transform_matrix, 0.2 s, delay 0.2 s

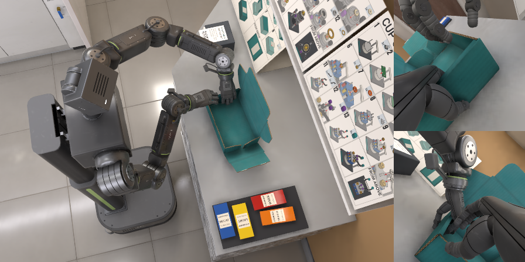R 459 88 96, 37 8 -93, 91 19 37, 31, tips 13 17 105, 18 60 105, 4 61 105, -11 62 102, -23 63 91. L 535 111 15, 0 0 -100, 10 99 0, 3, tips 14 -33 103, 18 -49 105, 3 -48 104, -10 -45 102, -23 -44 91. Base. Camera 260 -554 1534, 8 34 -94, 97 -25 -1
right matrix: -0.208 0.907 0.365 0.459 0.978 0.193 0.078 0.088 0.000 0.374 -0.928 0.096; gripper: 0.031; thumb: 0.013 0.017 0.105; index: 0.018 0.060 0.105; middle: 0.004 0.061 0.105; ring: -0.011 0.062 0.102; little: -0.023 0.063 0.091
left matrix: -0.995 0.101 0.001 0.535 0.101 0.995 -0.005 0.111 -0.002 -0.004 -1.000 0.015; gripper: 0.003; thumb: 0.014 -0.033 0.103; index: 0.018 -0.049 0.105; middle: 0.003 -0.048 0.104; ring: -0.010 -0.045 0.102; little: -0.023 -0.044 0.091
base: 0.000 0.000 0.000

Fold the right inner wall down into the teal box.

right matrix: -0.309 0.881 0.359 0.462 0.951 0.285 0.119 0.066 0.002 0.378 -0.926 0.119; gripper: 0.032; thumb: 0.012 0.017 0.104; index: 0.018 0.061 0.105; middle: 0.004 0.062 0.105
left matrix: -0.995 0.100 0.003 0.531 0.100 0.995 -0.003 0.110 -0.003 -0.002 -1.000 0.015; gripper: 0.000; thumb: 0.018 -0.064 0.084; index: 0.016 -0.027 0.095; middle: 0.004 -0.039 0.100; ring: -0.010 -0.041 0.100; little: -0.023 -0.045 0.091
